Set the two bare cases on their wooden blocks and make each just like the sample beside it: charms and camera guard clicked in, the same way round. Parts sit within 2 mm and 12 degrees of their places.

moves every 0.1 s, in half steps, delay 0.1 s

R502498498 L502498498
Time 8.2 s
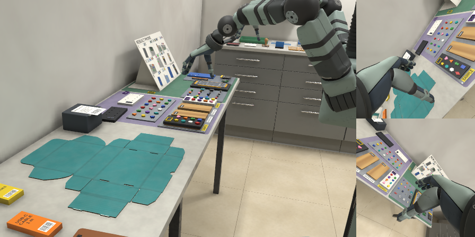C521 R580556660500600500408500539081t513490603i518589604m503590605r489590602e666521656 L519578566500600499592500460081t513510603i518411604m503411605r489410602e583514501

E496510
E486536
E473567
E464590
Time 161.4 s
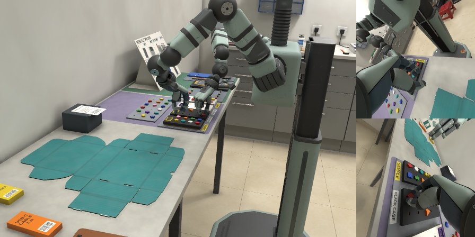C521 R530631608500600500423500436005t513526604i513551605m505537555r491536548e547543680 L503611558500600500427500431021t512477605i520444605m505444606r492466555e535517542

Ri500502500
Rt500495500i500506500
R502496501t500494500i500507500m500500504r500499503
R496480501500498500500t500496500r500499504
R484466502500496500500t500498500m500500505r500499505
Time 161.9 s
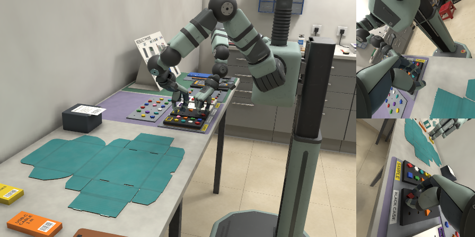C521 R530631608500600500423500436011t513522604i513556605m505537555r491535549e547543680 L503611558500600500427500431021t512477605i520444605m505444606r492466555e535517542

R453474503500488500500m500500504r500499504
R422492505500478500500r500499503
R405504508500474500500
R400504507500474500500i499500500m500500501r500500501
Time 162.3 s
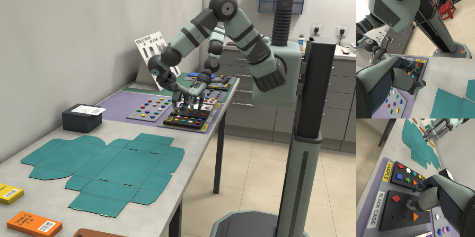C521 R520627608500600501430500429015t513521604i513559605m506537561r491534554e549543685 L503611558500600500427500431021t512477605i520444605m505444606r492466555e535517542

R404502506500474500500e483532492
R406502506501474502500e478536481
R404502506501474502500e476532465
R404502506498472501500
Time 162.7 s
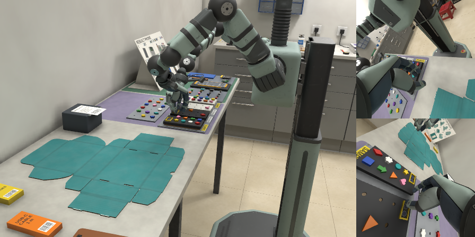C521 R495628610500600501447501415015t513521604i512559605m506537562r491534555e544551681 L503611558500600500427500431021t512477605i520444605m505444606r492466555e535517542

R404502506498474501500
R406504506501476502500
R421510506501480502500
R437514505500484500500
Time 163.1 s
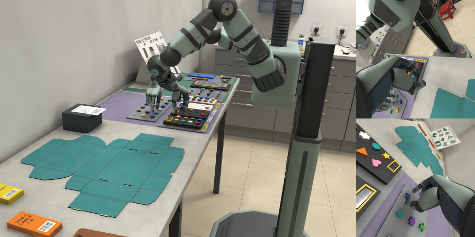C521 R473629610501600500465500406015t513521604i512559605m506537562r491534555e538560666 L503611558500600500427500431021t512477605i520444605m505444606r492466555e535517542

R454520505501488502500
R478526502499494502500
R497526503
R504514505501500502500
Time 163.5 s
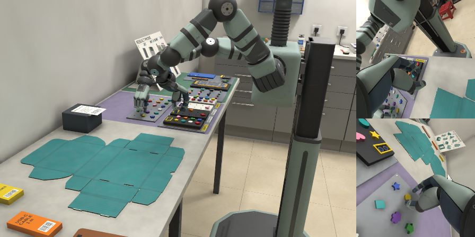C521 R465634610501600500473500404015t513521604i512559605m506537562r491534555e536571656 L503611558500600500427500431021t512477605i520444605m505444606r492466555e535517542

hold
hold
R504500501
hold
hold
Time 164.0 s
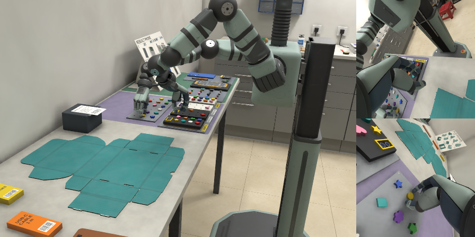C521 R465635611500600500473500404015t513521604i512559605m506537562r491534555e536571656 L503611558500600500427500431021t512477605i520444605m505444606r492466555e535517542

R505502503i500499500
R504504501t500503500i500495500
Rt500504500
Ri501495500
Rt500503501i501495500
R505504505t500502500i501495499
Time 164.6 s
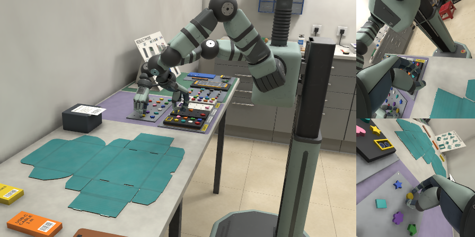C521 R465635610499600500473500404011t513523604i512556606m506537562r491534555e536571655 L503611558500600500427500431021t512477605i520444605m505444606r492466555e535517542

Rt500505499i501492498m500500498r500500498
Rt500505498m500500497
Rt500506498i501493498r500500497
Rm500500497
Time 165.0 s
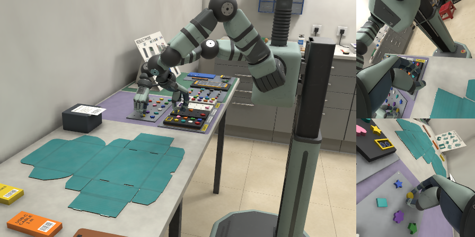C521 R465635611500600500473500404007t513525604i513552605m506537560r491534553e536571656 L503611558500600500427500431021t512477605i520444605m505444606r492466555e535517542

R504500501r500500498
R505488503m500500497r500500498
R509474504
R526462511i500495499m500500498r500501498
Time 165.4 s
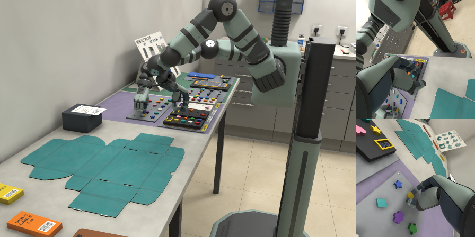C521 R465635611500600500473500404007t513525604i513551605m506537557r491534551e536570656 L503611558500600500427500431021t512477605i520444605m505444606r492466555e535517542

R552460521t500503500i500497500e513426569
R573472531
R591488537i501496499m500500501r500500501
R600496538t501506499i501494498
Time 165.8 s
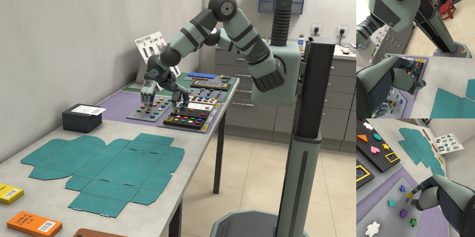C521 R474628615499600501472500404007t513525604i513552606m506537555r491535549e540556670 L503611558500600500427500431021t512477605i520444605m505444606r492466555e535517542

R602496538t501507498i501493498
R600498538t501508498m500500499r500500499
R603498540i501493498r500501498
R603498540e548482568
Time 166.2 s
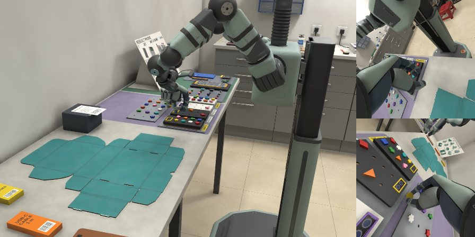C521 R498627625499600500472500404006t513526604i513552605m506537556r491535550e552543691 L503611558500600500427500431021t512477605i520444605m505444606r492466555e535517542

R601498540m500501499
R599500541
R601500540
R598498539
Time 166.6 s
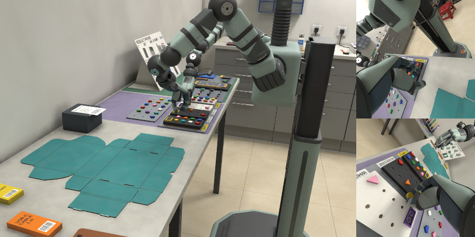C521 R517627633499600500472500404007t513526604i513552605m506538555r491536548e561541702 L503611558500600500427500431021t512477605i520444605m505444606r492466555e535517542

R593498536
R572508528
R544518517
R521514509t501506498i501493498
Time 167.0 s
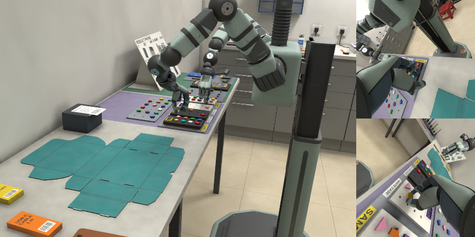C521 R537628641499600500473500404007t513526604i513552605m506538554r491536548e574540713 L503610558500600500427500431021t512477605i520444605m505444606r492466555e535517542

Rt501504499i501495499m500499501
Rr500499501
Rt500504499m500499502r500499502
hold
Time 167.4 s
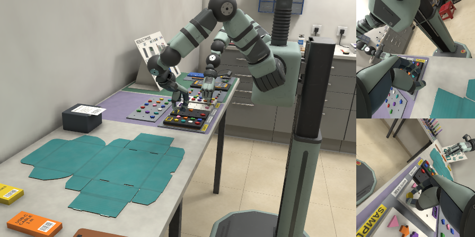C521 R539630641500600500473500404007t513525604i513552606m506537555r491535549e575541714 L503611558500600500427500431021t512477605i520444605m505444606r492466555e535517542

hold
hold
hold
hold
hold
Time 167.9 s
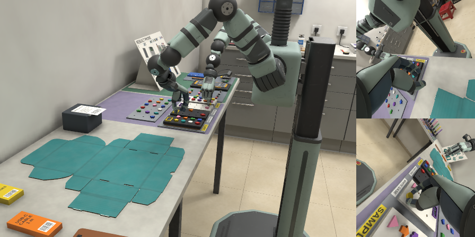C521 R539630641500600500473500404007t513525604i513552606m506536556r491535550e575541714 L503611558500600500427500431021t512477605i520444605m505444606r492466555e535517542

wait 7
R502500499
R501502498
hold
R501502498
R502502499
R502502499
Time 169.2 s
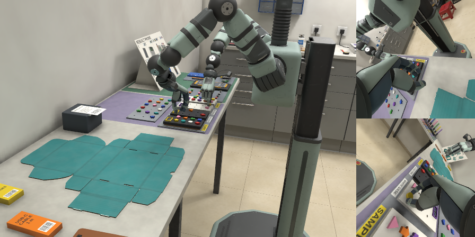C521 R539630641500600500473500404007t513525604i513552606m506536556r491535550e574541713 L503611558500600500427500431021t512477605i520444605m505444606r492466555e535517542

R502502499
R502502499
R502502501
hold
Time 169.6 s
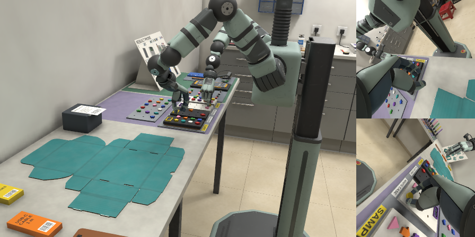C521 R539631641500600500473500404007t513525604i513552606m506536556r491535550e574541713 L503611558500600500427500431021t512477605i520444605m505444606r492466555e535517542

hold
hold
R502500499t500502499i500497499
Rt500499500i500499500
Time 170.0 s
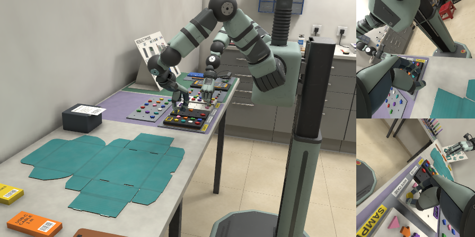C521 R539631641500600500473500404007t513525604i513552606m506536556r491535550e574541713 L503611558500600500427500431021t512477605i520444605m505444606r492466555e535517542

Ri500501500
hold
Rt500499500i500502500
hold
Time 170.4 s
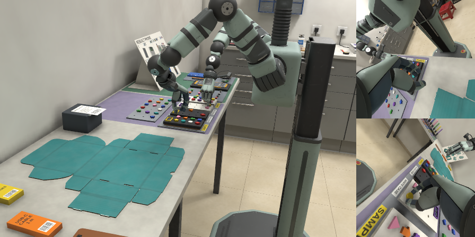C521 R539631641500600500473500404009t513524604i513553606m506537556r491535550e574542713 L503611558500600500427500431021t512477605i520444605m505444606r492466555e535517542

Rt500495500i500505500
R502496499t500496500i500506500m500500502r500499502
R497482503t500498500m500499503r500499504
R486468508i499502500m499500505
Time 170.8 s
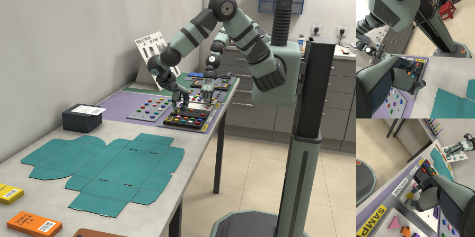C521 R538630641500600500473500404015t513520604i513558606m506536557r491534551e574541713 L503611558500600500427500431021t512477605i520444605m505444606r492466555e535517542

R458478522r500500503
R434494537
R421502545e481518497
R417504546
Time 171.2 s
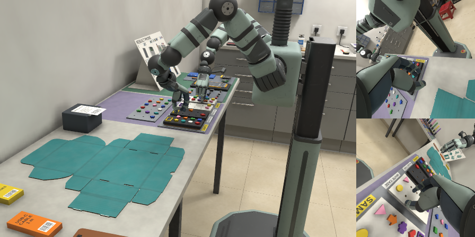C521 R527627647500600500473500404015t513520604i513559606m505536561r491534555e573541713 L503611558500600500427500431021t512477605i520444605m505444606r492466555e535517542

R415504547m500500501
R417502546
R419502545500500500500
R417502546
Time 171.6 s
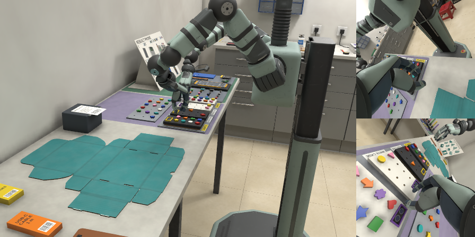C521 R511627656500600500473500404015t513520604i513559606m505536562r491534555e568543710 L503611558500600500427500431021t512477605i520444605m505444606r492466555e535517542

R415502547
R417504544
R426514541
R441522533
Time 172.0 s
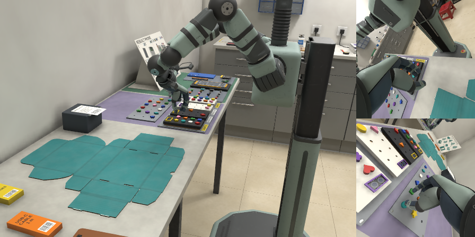C521 R490628667501600500473500404015t513520604i513559606m505536562r491534555e556551702 L503611558500600500427500431021t512477605i520444605m505444606r492466555e535517542

R466530520
R490532507
R501518502
R504504501
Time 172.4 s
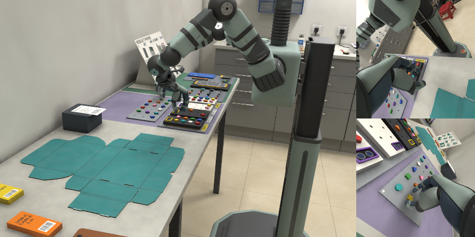C521 R483635670501600500473500404015t513520604i513559606m505536562r491534555e552557700 L503611558500600500427500431021t512477605i520444605m505444606r492466555e535517542

hold
hold
hold
R500502500t500503500i500495500
R500504500t500504500i500494500
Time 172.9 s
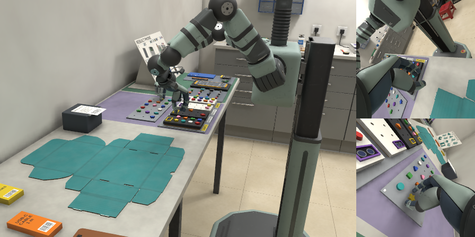C521 R483635670500600500473500404014t513521604i513559606m505536562r491534555e552557700 L503611558500600500427500431021t512477605i520444605m505444606r492466555e535517542

Rt500504500i500493500
Rt500504500i501493499
Rt500504500
Rt500502499i501495498
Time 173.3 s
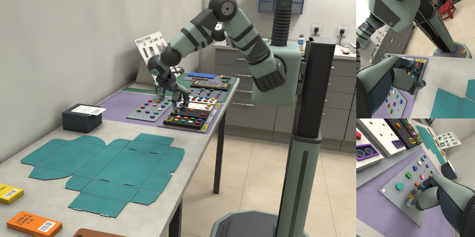C521 R483635670500600499473499404008t513524604i513553606m505536562r491534555e552557700 L503611558500600500427500431021t512477605i520444605m505444606r492466555e535517542

Rt500506498i501492498m500500498r500500498
Rt500509498i501490497m500500497
Rr500500497
Rt501509498i501491497m500500497
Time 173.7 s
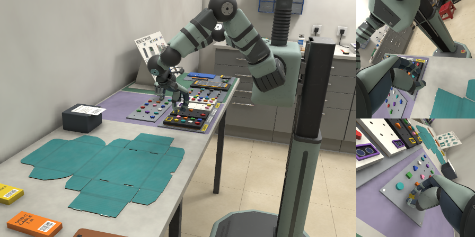C521 R483635670500600500473500404006t513525604i513550605m505536560r491534553e552557700 L503611558500600500427500431021t512477605i520444605m505444606r492466555e535517542

R504500501i502490497r500500498
R502490501t501509497m500500497r500500498
R504476499t501508498i501492498r500500498
R511462480t501505499i500496499m500500497r500500498
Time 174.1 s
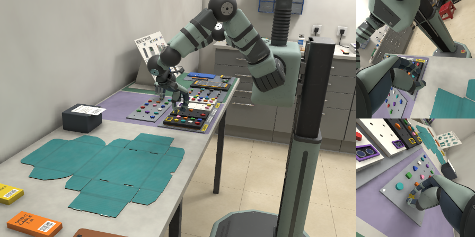C521 R483633670500600500473500404005t513525604i514550605m505536557r491534551e552555700 L503611558500600500427500431021t512477605i520444605m505444606r492466555e535517542

R522460459t501504499r500501498
R532472435m500501499r500501499
R539488418500502500500r500501500e506484500
R542496411m500500501
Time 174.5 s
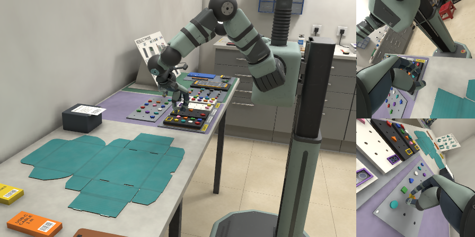C521 R488628660500600500473500404006t513525604i513550605m505537555r491535549e555550700 L503611558500600500427500431021t512477605i520444605m505444606r492466555e535517542

R541498410
R543496409
R543496409498502501500
R543496409
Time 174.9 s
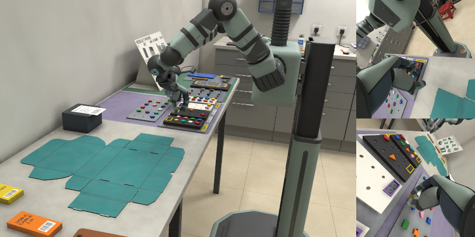C521 R498627637500600500471500404006t513525604i513550605m505537556r491535549e554546697 L503611558500600500427500431021t512477605i520444605m505444606r492466555e535517542

R544498411
R543498415
R538498421e480502466
R529506442
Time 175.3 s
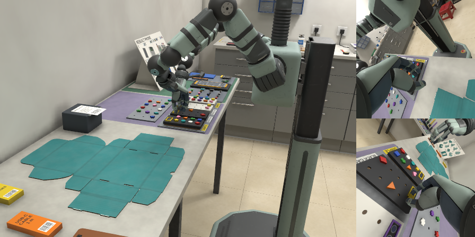C521 R507627618500600500471500404006t513525604i513550605m505537556r491535549e551544690 L503611558500600500427500431021t512477605i520444605m505444606r492466555e535517542

R519514465
R508510485
hold
R502500501500502500500
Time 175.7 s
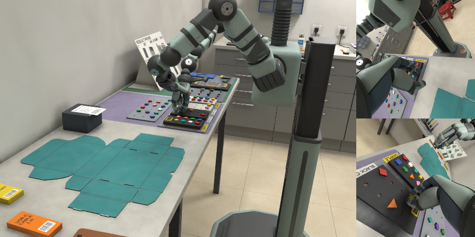C521 R509630613500600500471500404006t513525604i513550605m505537556r491535549e549545687 L503611558500600500427500431021t512477605i520444605m505444606r492466555e535517542

hold
hold
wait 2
R502500501
R502502501
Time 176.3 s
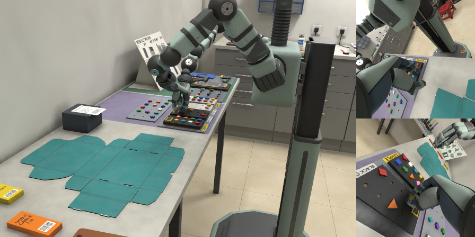C521 R509630613500600500470500405006t513525604i513550605m505537556r491535549e549545687 L503611558500600500427500431021t512477605i520444605m505444606r492466555e535517542

hold
R502502501
R502502499
R502502499
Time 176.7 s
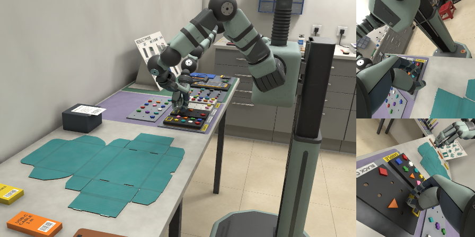C521 R509630613500600500470500405006t513525604i513550605m505537556r491535549e548546687 L503611558500600500427500431021t512477605i520444605m505444606r492466555e535517542

R504502501
hold
R502500501
hold
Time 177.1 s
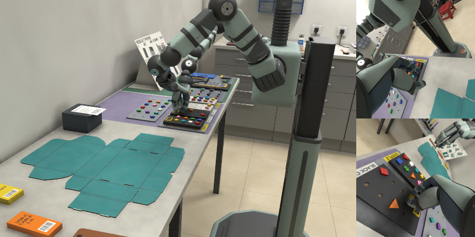C521 R509631613500600500470500405006t513525604i513550605m505537556r491535549e548546687 L503611558500600500427500431021t512477605i520444605m505444606r492466555e535517542

hold
R502500501t500503499i500497499r500500501
Rt500501500i500499500r500500501
Rt500499500i500501500r500500499
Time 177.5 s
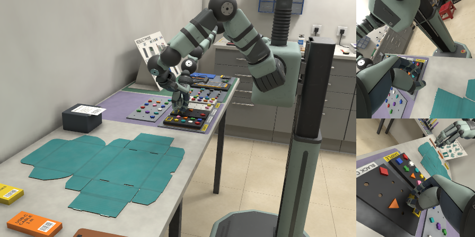C521 R509631613500600500470500405007t513524604i513551606m505537556r491535550e548546687 L503611558500600500427500431021t512477605i520444605m505444606r492466555e535517542

Rr500500499
Rt500499500i500501500
Rt500499500i500501500
Rt500497500i499503500
R502496501t500497500i499504500
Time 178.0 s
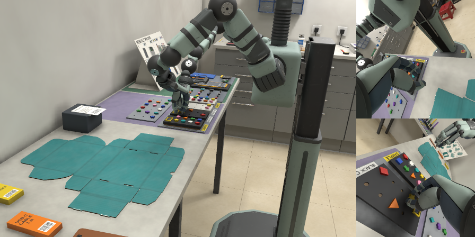C521 R509631613500600500470500405009t513523604i513552605m505537556r491535549e548546687 L503611558500600500427500431021t512477605i520444605m505444606r492466555e535517542

R497480503500502500500i500505500m500500502r500499502
R483468505500506500500t500499500m500500504r500499504
R454478513501514502500t500501500i500502500m500500504r500499505
R427494520500524500500m500500504r500500504
